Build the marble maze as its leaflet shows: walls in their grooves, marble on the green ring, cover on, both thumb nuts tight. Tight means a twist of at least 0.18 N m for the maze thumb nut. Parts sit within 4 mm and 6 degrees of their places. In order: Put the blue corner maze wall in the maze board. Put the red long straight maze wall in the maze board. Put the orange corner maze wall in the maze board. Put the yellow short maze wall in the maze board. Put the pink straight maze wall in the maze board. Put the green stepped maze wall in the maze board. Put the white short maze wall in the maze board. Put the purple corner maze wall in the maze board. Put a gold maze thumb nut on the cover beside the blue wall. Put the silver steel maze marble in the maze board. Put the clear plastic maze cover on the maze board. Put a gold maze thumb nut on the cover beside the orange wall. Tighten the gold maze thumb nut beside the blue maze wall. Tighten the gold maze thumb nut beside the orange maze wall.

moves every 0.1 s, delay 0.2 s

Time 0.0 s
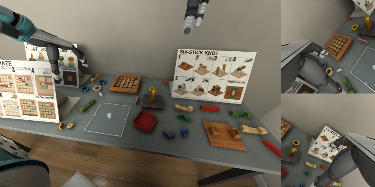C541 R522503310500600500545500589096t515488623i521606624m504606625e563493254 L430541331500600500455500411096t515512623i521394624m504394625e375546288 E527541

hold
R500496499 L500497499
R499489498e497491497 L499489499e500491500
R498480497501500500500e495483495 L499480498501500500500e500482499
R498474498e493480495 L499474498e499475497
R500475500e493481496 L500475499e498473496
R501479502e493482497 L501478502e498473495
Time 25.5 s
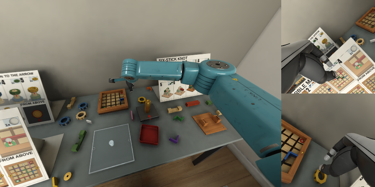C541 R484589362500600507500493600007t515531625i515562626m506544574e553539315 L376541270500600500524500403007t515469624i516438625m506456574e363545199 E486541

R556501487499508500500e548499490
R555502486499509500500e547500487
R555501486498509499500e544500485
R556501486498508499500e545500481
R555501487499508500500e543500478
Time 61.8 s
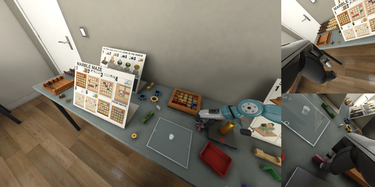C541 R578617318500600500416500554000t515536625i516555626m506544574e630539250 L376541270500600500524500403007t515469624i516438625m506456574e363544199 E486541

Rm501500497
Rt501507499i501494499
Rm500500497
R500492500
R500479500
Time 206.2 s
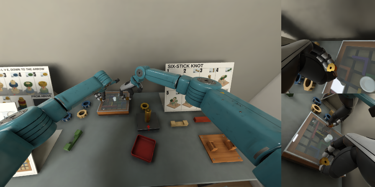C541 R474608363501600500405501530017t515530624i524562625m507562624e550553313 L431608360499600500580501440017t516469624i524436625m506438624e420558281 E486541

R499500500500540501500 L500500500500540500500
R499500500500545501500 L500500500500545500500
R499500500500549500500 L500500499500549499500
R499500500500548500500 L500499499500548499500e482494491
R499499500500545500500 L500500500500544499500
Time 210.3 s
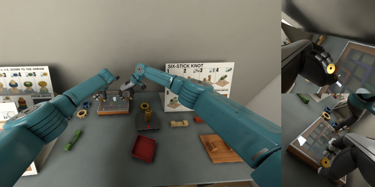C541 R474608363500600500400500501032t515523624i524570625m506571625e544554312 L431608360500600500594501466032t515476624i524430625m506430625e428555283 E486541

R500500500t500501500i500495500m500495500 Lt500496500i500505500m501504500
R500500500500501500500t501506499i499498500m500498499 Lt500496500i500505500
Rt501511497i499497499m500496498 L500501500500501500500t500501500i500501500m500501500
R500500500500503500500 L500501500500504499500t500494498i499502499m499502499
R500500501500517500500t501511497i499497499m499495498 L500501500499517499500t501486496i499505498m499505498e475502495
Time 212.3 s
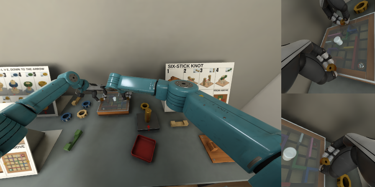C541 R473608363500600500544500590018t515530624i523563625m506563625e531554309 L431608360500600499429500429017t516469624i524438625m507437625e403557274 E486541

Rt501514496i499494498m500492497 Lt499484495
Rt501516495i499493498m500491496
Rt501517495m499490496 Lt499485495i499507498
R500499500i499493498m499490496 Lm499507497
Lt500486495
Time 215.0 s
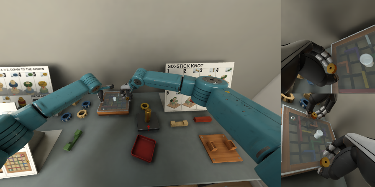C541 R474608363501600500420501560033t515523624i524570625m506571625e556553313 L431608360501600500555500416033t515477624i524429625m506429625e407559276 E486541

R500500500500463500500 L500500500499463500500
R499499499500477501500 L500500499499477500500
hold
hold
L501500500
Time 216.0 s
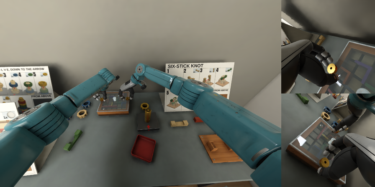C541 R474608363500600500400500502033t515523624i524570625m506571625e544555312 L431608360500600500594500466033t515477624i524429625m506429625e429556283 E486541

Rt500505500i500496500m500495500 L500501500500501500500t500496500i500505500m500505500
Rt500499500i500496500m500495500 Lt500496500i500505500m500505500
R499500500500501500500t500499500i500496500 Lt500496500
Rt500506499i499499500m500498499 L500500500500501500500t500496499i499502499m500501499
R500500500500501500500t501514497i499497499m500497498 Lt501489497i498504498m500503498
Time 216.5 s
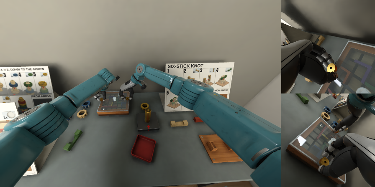C541 R474608363500600500400500502022t515527625i524564625m506564626e544555312 L431608360500600500594500465020t515471624i524436626m506437625e428556283 E486541

R501500500500505500500 L500500500500504500500t502483494i498508497m500507496e493498499
R500500500501519499500e522497503 L499500501500518500500e473502494
R500500500501532499500i499497499m499495498 L499499501500532500500t502484494i499509497
R499500499500538501500t501512496i499495498 L500499500500539500500t501483494i499510497m499508497
R499500500500540501500t502514495m500494497 L500499500500541500500t501483495
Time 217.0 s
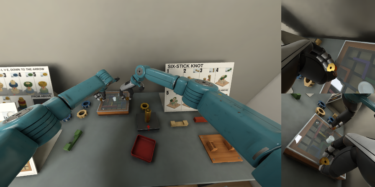C541 R474608363501600501402501521019t515530624i524563625m507564625e548555313 L431608361500600500586500449017t515469624i524436625m507438624e423557282 E486541

R499500500500541501500t502516495i499494498m500493497 L500499500500541500500
R499500500500543501500t503517494i499493498 L500499500500542499500e467498484
R499499500500546501500t503518494m500493497 L500499500500545499500
R499499500500548500500 L501499500500547499500e478495488
R499499500500546500500 L501499500500546499500
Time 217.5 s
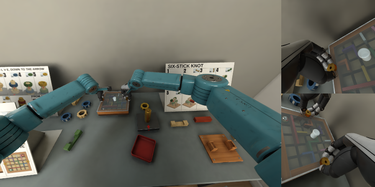C541 R474608363501600500442500581017t514531624i523563624m506563625e555551314 L431608360500600500528500404017t515469624i524436625m506438624e403559274 E486541

R499499500500544500500 L501499500500543500500
R500499500500543500500 L501499499500542500500
R500499500500542500500 L500499499500542500500
R499499500500541500500 L500499500500541500500
R500499499500529499500 L501499500501529499500
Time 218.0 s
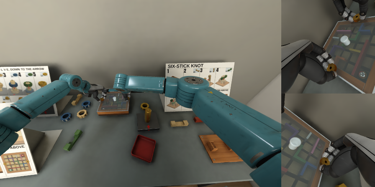C541 R474608363500600500518500598017t514531624i524563625m506563625e540552312 L431608360500600499450499413017t515469624i524436625m506438624e398558271 E486541

hold
R500499499499503500500
hold
Lm500506498
Rt502510497i499495498m500495498 Lt501490497i499505499m500504499
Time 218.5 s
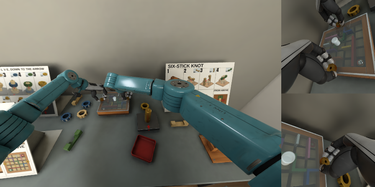C541 R474608363500600500549500587017t514531624i524563625m506563625e527553308 L431608360501600500425501434017t515469624i524437625m506438624e407557276 E486541

Rt500502500i500499500m500499500 Lt500498500i500501500m500501500
Rt500499500i500501500m500501500 Lt500501500i500499500m500499500
R500500499500499500500t500498500i500501500m500501500 L501500499t500501500i500498500
R500500499500493500500t500498500i500502500m500502500 L500500499500493501500t500501500i500498500m500498500
R500500500500478500500t500497500i500502500m500502500e526497509 L499501500499477501500t501501500i500497500m500497500e478501488
R500500500500464500500t500495500i500505500m500505500 L500501499499464500500t501505500i500495500m500494500
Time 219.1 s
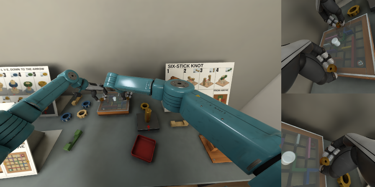C541 R473608363500600500549500587021t514530624i524565625m506566625e527553308 L431608360501600500425501434021t514472624i524435625m506437625e407557276 E486541

R501500500500459500500t501495500 L501500499500459500500t501506500m500494500e479501486
R501501500500458500500 L501500500501458500500t500504500
R501500500499458500500 L500500500501457499500
R501500500499454500500e533497503 L500500500500453499500
R500500500499449501500e528494502 L500500501500449500500
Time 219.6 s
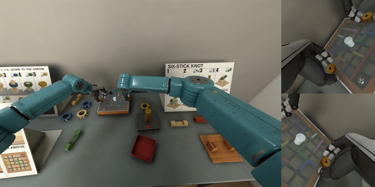C541 R473608363501600500484500599032t515524624i524570625m506571625e544552313 L431608360499600500482500402033t515477624i524430625m506430625e397557271 E486541

R501500501500451501500 L501499501501451500500
R501499502500457501500 L500500500500456500500
R500500501500461500500 L499500500500460500500
R500499501500461500500 L500500500499460501500
R500500501500460500500 L501500500499460501500
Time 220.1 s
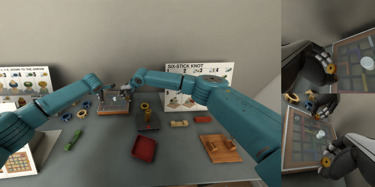C541 R474608363501600500416501554032t515524624i524571625m506571625e556551314 L431608360501600500561500421033t515477624i524430625m506430625e407558276 E486541

R500500501500463501500 L501500500499463500500
R499500499500477501500 L500500499500477500500
R500500499500491500500
hold
hold
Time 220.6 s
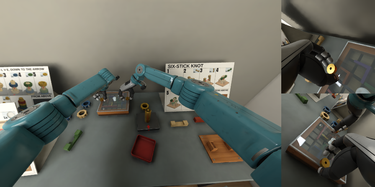C541 R473608363499600500400499503032t515524624i524571625m506571625e545555312 L431608361500600500594500465033t515477624i524430625m506430625e428556283 E486541

hold
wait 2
L500501500
hold
hold
Rm500499500 Lt500498500
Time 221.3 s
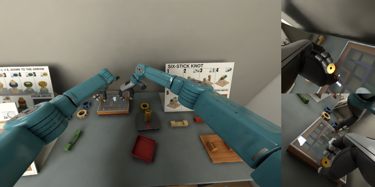C541 R474608363500600500400500501032t515524624i524571625m506571625e544555312 L431608360500600500594500466033t515477625i524430625m506430625e428556283 E486541

Rt500504500i500495500m500495500 Lt500493500i500505500m501504500
Ri500491500
R500500500500501500500i500496500m500495500 Lt500494500m500505500
Rt500503500i500496500m500495500 L500500500500501500500t500495500i500505500m500505500
Ri500497500m500495500 Lt500501500i500505500m500505500
R500500500500501500500t500499500i500499500m500499500 Lt500497499i500501500m500501500
Rt501505499i499499500m500498499 L500501500500501500500t501489496i499503498m500503498
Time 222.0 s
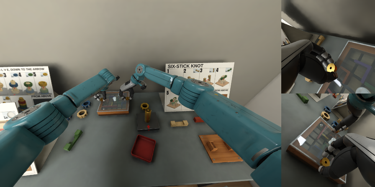C541 R474608363500600500400500502023t515527624i524564625m506565625e544555312 L431608360500600500594500465021t515471625i524435625m506435625e428556283 E486541

R500500501500503500500t501512497i499496499m500495498 L500500500500504500500t502481494i499506498m499505497
R500500501500517500500t502517496i499493498m499493497e518496503 L499500500500517500500t502482494i499507498m499507497e474502495
R500500501500532500500t501515496m499493497 L499500500500531500500i499508498
R500500500500538500500i499493498m499492497 L499499500500538500500t501482494m500508497
R500500500500539501500t501516496i498492498m500491497e517494502 L499499500500539500500
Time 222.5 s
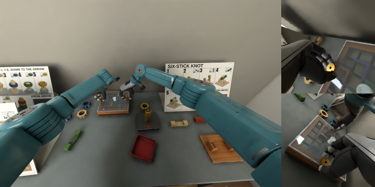C541 R473608363501600500401501513019t515529624i524562625m506563625e547554313 L431608360500600500589500455017t515469624i524436625m506436625e423557282 E486541

R500500500500539501500t501518494i498491497m500491496e508501500 L499500500500539500500i498508497
R500500500500541500500 L499500500500541499500
R500500500500546500500t502516495m500491496 L500500500500546499500e470497485
R500500501500549500500t502514496i499492498 L500499500500549499500
R500500501500548500500 L500499500500548500500e485494492
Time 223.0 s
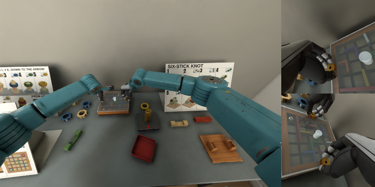C541 R473608363501600500433501574017t515530624i524562625m506563625e555552313 L431609360500600500539500408017t516468624i524436625m506436624e403558274 E486541

R501500500500545500500 L500499500500544500500
R501500500501542500500i498494498m499491497 L500499500500542499500
R501500500501542500500t502511497i498495498m499492497 L500499501500542499500
R500500500500541500500t501508498i499496498m499494498 L500499501500542500500
R501500499500529499500 L501499500501530500500
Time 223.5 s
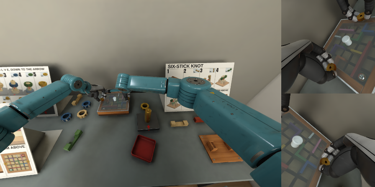C541 R473608363500600500510500600017t515530624i524561625m507563625e540553312 L431609360500600499458499409017t516468624i524436625m506436625e398557271 E486541

R501500499500513499500t501509498 L502499500501514500500
Rt501512497i499494499m500493498
R500500499t501514496i498493498m500492497 Lt500483495
Rt501516495i498492497
Rt501510497i499495498m500494497 Lt500489497i499505499m500505498
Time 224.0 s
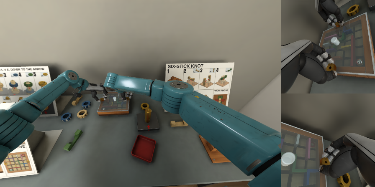C541 R474608363500600500550500587018t515529624i524562625m506563625e526553307 L431609360500600500424500434017t515468624i524436625m506436625e407556276 E486541

Rt500502500i500499500m500499500 Lt501497499i500501500m500501500
Rt500499500i500501500m500501500 L500500500500499500500t501500500i500499500m500499500
R500500500500499500500t500498500i500501500m500501500 Lt501501500i500498500m500498500
R500500500500494500500t500498500i500502500m500502500 L500500500500494500500t501501500i500497500m500498500
R500500500500480500500t500497500i500502500m500502500e525498509 L500500500500480501500t500502500i500497500m500497500
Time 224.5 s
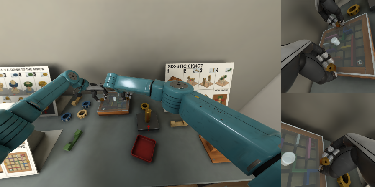C541 R473608363500600500549500587021t515529624i524564625m507565626e526553308 L431609361500600500425500434020t515470624i524436625m506435625e407556276 E486541

R500500500500466500500t500494500i500507500m500507500 L500500499500467500500t500505500i500495500m500496500
R500500500500460501500t500496500i500506500m500505500 L501501498500461499500t500506500i500497500e478504486
R500500500499458501500 L501500499500458499500m501497500e489506491
R500500500499457500500 L500500501500456500500t500502500i500499500
R500500500499453500500 L500499501501452500500
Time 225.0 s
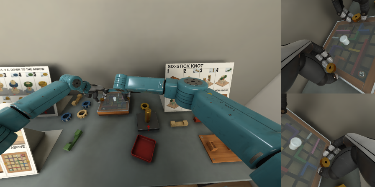C541 R473608363500600500502500600032t515523624i524570625m507571626e539553312 L431609360500600499464499407030t515476624i524430625m506430625e398558271 E486541

R500500500499449501500e529495502 L500500501501449500500
R501500501500451501500 L500500501500451500500
R501499502500456501500 L500500501500455500500
R500500501499460501500 L500500500500459500500
R499499501500460501500 L500500500500460501500
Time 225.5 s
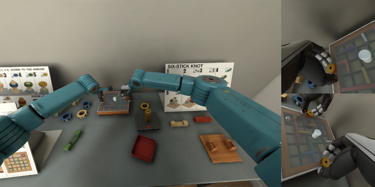C541 R474609363501600500426501567033t515523624i524571625m507571626e555552314 L431609361501600500547500412033t515477624i524430625m507429625e403559274 E486541

R500500501500460500500 L500500500499460501500
R500500500500462500500 L500500500499462500500
R499500499500475501500 L500500499499475500500
hold
hold
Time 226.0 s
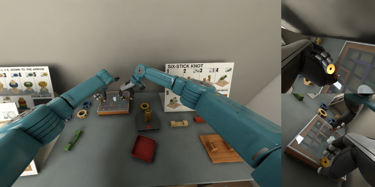C541 R473608363500600500400500505033t515523624i524571625m507571626e546555312 L431609361501600500593500462033t515477624i524430625m507429625e425557282 E486541

hold
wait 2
Rt500503500i499497500m500496499 Lt500497500i500501500m500502500
Rt500505500i499491500m500494499 Lt500495500i500507500m500508500
Ri500492500m500494500 L500500500500501500500t500495500i500510500m500510500
R500500500500501500500t500504500m500495500 Lt500495500i500504500m500504500
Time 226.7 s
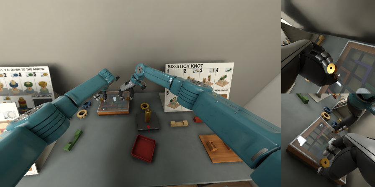C541 R473608363500600500400500501032t515524624i524570625m507570626e543555312 L431609361500600500594500466032t515476624i524430625m507429625e429556283 E486541

Rt500499500i500496500m500495500 Lt500496500i500504500m500504500
Rt500505499i499497499m500498499 L500500500500501500500t500495498i499501499m500502499
R500500500500501500500t501516495i499493497m499495497 Lt501485495i499507498m499507497
R500500500500504500500t502526491i498489496m499490495 L500501500500503500500t502475491i498512496m499511495
R500500500500517500500t502524492e521497503 L500500500500516500500t502477492i498511497e473503495
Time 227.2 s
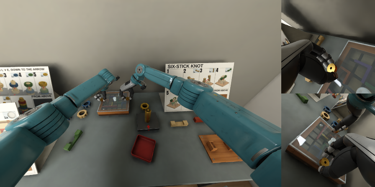C541 R473608363500600500400500502021t515527624i524562626m507563625e544555312 L431609361500600500593500464020t515472625i524437625m507437625e429557283 E486541

R500500501500531499500t502518495i498492498m500492498 L499500500500531500500t503482495i499509498m500508497
R500500500500538500500t502521493i498490497m500491497 L499500500500539500500t503481494i499510497m500509497
R500500500500539501500t503523492i498488496m500490496e518495501 L500500500500540500500t502478492i499512496m500510496
R500500500500539501500e508503499 L500500500500540499500t502477492i498512496m499510496
R500500500500542500500t503521493i498490497m500491496 L500500500500541499500t501478492
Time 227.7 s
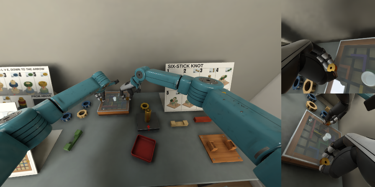C541 R474608363501600500408501539017t515530624i524561625m506562625e554552313 L431608360500600500574500433017t516470624i524437625m506439624e414559279 E486541

R499500500500546500500t503520494 L501500500500545499500t500485496i498509498m499507498
R499500500500549500500 L501500499500548500500t501483495i498510497m500507497e476495488
R500500500500547500500t503518494i498491497m499492496 L501500499500547500500t501482494i498511496m500508496
R500500500500544500500t503517495i499492497 L500500499500544499500t501485496i499510497m500508497
R500500499500543500500t503516495m500493497 L500500499499542499500t501484495i499511497
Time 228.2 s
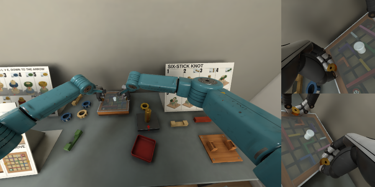C541 R474608363500600500463500593017t514530624i524561625m506563625e551553313 L431608361500600500504500400017t515469624i524437626m506439625e398559271 E486541

R500499499500543499500e456498491 L500500500499542500500t501483495m500509497
R500500499500542499500 L501500500500541500500t500484495
R500499499500530499500t504517495m500492497 L501500499500530500500m500507497
R500499499500514500500 L501500498500514500500t499486496i498510497
Lt499487496i498509497m500505497
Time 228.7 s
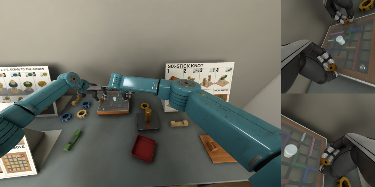C541 R474608363500600500538500592017t513530624i524560625m506563625e531554309 L431608361500600500433500425017t516470624i524437626m506439625e403557274 E486541

hold
Lm500505498
Rt506517494 Lt498486496m500506498
Rt504511497i498495498m499494498 Lt499491497i499506498m500504498
Rt501503500i500499500m500499500 Lt500498500i500502500m500501500
Rt500499500i500501500m500501500 Lt500501500i500499500m500499500
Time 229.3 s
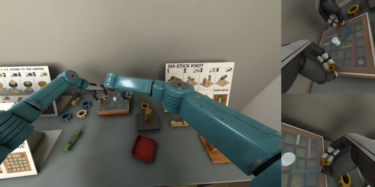C541 R474608363500600500549500587017t513530624i524561625m507563625e527554308 L431608360501600500425501434017t516470624i523437626m506439625e406557276 E486541

R500500499t500499500i500501500m501501500 Lt500501500i500499500m500498500
R500500499500494500500t500498500i500502500m500502500 L500501499500495501500t500502500i500498500
R500500500500477500500t500497500i500502500m500502500 L500501499500481501500t500502500i500498500m500498500
R500500500499462500500t500494500i500507500m500506500 L500500499500468500500t500506500i500494500m500492500e473500485
R501501500499455500500t501495500 L500500500500462500500t499505500m500491500
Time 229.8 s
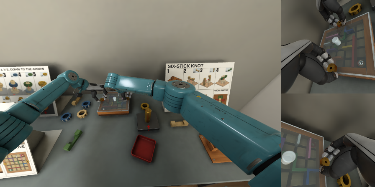C541 R473608363500600500543500590022t513528624i525564625m507566626e528554308 L431608360500600500429500430022t516473624i523435626m506437625e406557276 E486541

R501501500500454500500t502497500i499505500m500503500e543497508 L501500500500462499500t499503500
R501501500500454500500 L501501500500462499500m500498500
R500499500500454500500 L500499500500461499500
R500500500499454501500 L500499500500461500500
R500500501500460501500 L500499501501466500500
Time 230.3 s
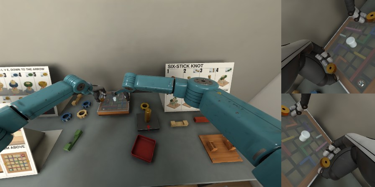C541 R473608363501600500464500593033t515523624i524570625m507571626e549554313 L431609360500600500489500401034t515477624i523429626m506428625e397556271 E486541

R500499502500477501500 L500500501501480500500
R500499501500492501500 L500500500500493500500
hold
L500500500
hold
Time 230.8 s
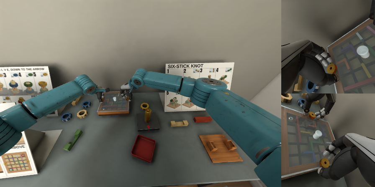C541 R473608363500600501426500567033t515523624i524570625m507571626e556554313 L431608360500600500527500404034t515477624i523429626m506429625e400557273 E486541

hold
R500501500
R500502500
hold
hold
hold
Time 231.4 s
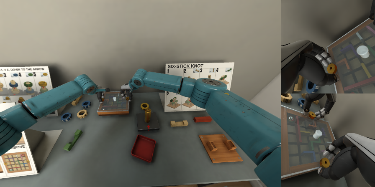C541 R473609363500600500426500568033t515523624i524570625m507571626e556554313 L431608360500600500527500404034t515477624i523429626m506429625e400557273 E486541

R500499499t500503500i500496500m500495500 L499499499t500495500i500505500m500504500
Rt500509500i500491500m500490500e500495501 Lt500490500i500511500m500509500
R500499499500501500500t501503500i500499500m500498499 L499499500500501500500t500497500i500503500m500501500
Rt501512498i499495499m499495498 Lt501488497i500506498m500505498
R500499500t502520494i499492497m499492496 Lt502479493i499510496m500508496
R500499500500501500500t503527490i498487496m499488495 Lt503472489i498514495m500513495
L499499500500501500500
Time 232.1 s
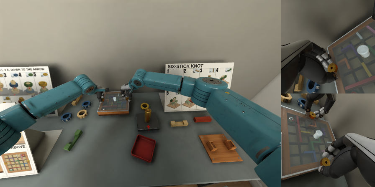C541 R473609363500600500427500568022t515528624i524565625m506565625e556553313 L430608360500600500526500404023t515472624i524435626m506433625e400557273 E486541

R499499501500502500500t502525490i498488496m500487495 L499499500500502500500t502477492m500508498
R500499501500506500500t501524491 L500499501500505500500t502480493i498512496m499506498
R500499501500512500500t500517495i499492498m500490497 L500499501500509500500t503483494i498511497m499505498
R500499501500516500500t499516495i500493498m500491497 L500499501500513500500
R500499501500518500500 L500499500500514500500
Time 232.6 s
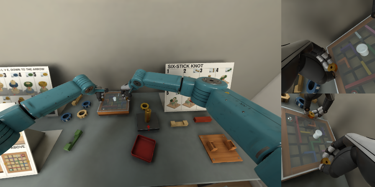C541 R473609363500600500430500572016t517532623i523562624m506564624e556553313 L430608360500600500523500403017t514469624i524436625m506438624e399557272 E486541

R500499500500518500500t501517494 L500499500500514500500
R501499500500518500500 L500499500500515500500t501483494
R501499500500518499500t504518494m499489495 L501499500500515500500t500483495
R500499500500517499500t505520493i498493498m499488495 L501499500500514500500t499482494i499513496
R500499500500511500500t506523491i498492497m499486494 L500500500500509499500t499480493i499515495m500505498
